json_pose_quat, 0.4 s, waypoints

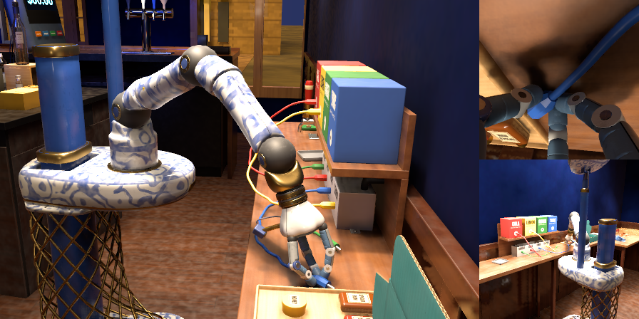R 626 -408 17, 39 -18 -90, 56 83 8, 8, tips 0 -26 145, 4 1 147, -5 2 147. Base. Camera 623 -1240 503, -18 94 -29, 98 20 1
{"arm": {"position": [0.626, -0.408, 0.017], "rotation": [0.219, 0.294, 0.930, -0.027], "gripper": 0.008, "thumb": [0.000, -0.026, 0.145], "index": [0.004, 0.001, 0.147], "middle": [-0.005, 0.002, 0.147]}, "base": [0.000, 0.000, 0.000]}

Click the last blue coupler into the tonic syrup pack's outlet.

{"arm": {"position": [0.616, -0.388, 0.085], "rotation": [0.219, 0.244, 0.944, -0.024], "gripper": 0.026, "thumb": [0.000, -0.003, 0.135], "index": [-0.026, -0.015, 0.120], "middle": [0.026, -0.015, 0.120]}}
